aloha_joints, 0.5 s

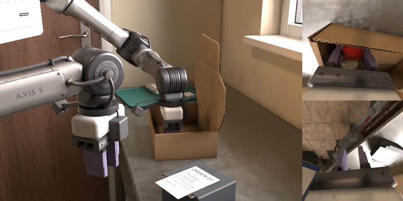R joints 44 51 -57 112 63 -95 59, 454 -273 163, 0 0 -100, 12 99 0, 30. L joints 45 28 -70 92 51 -87 78, 486 128 45, 0 0 -100, -36 93 0, 56. Torso joints 393. Base. Camera 704 -791 466, -27 91 -31, 96 28 -2
[0.784, 0.496, -1.218, 1.599, 0.896, -1.519, 1.362, 0.59, 0.768, 0.895, -0.987, 1.959, 1.105, -1.661, 1.021, 0.32, 0.393, 0.000, 0.000, 0.000]

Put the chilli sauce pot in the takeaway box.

[0.778, 0.494, -1.227, 1.582, 0.888, -1.498, 1.358, 0.76, 0.769, 0.895, -0.986, 1.960, 1.105, -1.662, 1.021, 0.32, 0.393, 0.000, 0.000, 0.000]
